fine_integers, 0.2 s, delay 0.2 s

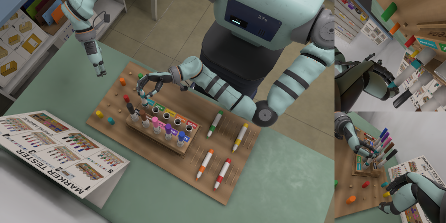R 514 -364 180, 0 0 -100, 69 72 0, 30, tips 13 18 105, 18 61 106, 4 61 105. L 511 -190 149, 100 -1 -1, 1 100 -4, 14, tips 12 -27 104, 18 -53 105, 4 -54 106. Base. Camera 747 77 922, -28 -20 -94, -54 84 -2
51414,-36395,17978,11761,29118,8,3047,1281,1773,10453,1755,6087,10568,362,6072,10529,51097,-18972,14928,-253,15761,-353,1393,1227,-2679,10400,1775,-5291,10535,394,-5372,10550,0,0,0

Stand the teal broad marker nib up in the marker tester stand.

51415,-36417,17976,11758,29114,0,3035,1297,1853,10391,1742,6019,10552,364,6080,10526,51138,-19001,14251,-248,15771,-350,57,1204,-3431,10171,1735,-4789,10385,315,-4999,10448,-2,2,2
